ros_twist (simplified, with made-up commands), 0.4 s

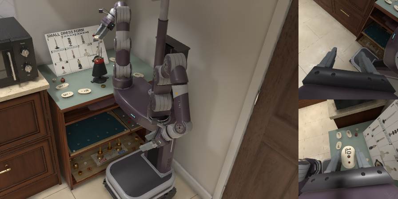R 59 -485 1129, 66 -4 -75, -6 -100 0, 44. L 251 332 939, 42 -58 -70, -82 -58 -1, 69. Base. Camera 872 1086 1884, -52 -63 -58, -80 59 7

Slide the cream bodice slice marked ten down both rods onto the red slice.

right_twist: {linear: {x: 0.022, y: 0.026, z: -0.035}, angular: {x: 0.02, y: -0.03, z: 0.25}}
right_gripper: {position: 0.035}
left_twist: {linear: {x: 0.000, y: 0.000, z: 0.000}, angular: {x: 0.00, y: 0.00, z: 0.00}}
left_gripper: {position: 0.069}
cmd_vel: {linear: {x: 0.000, y: 0.000}, angular: {z: 0.000}}
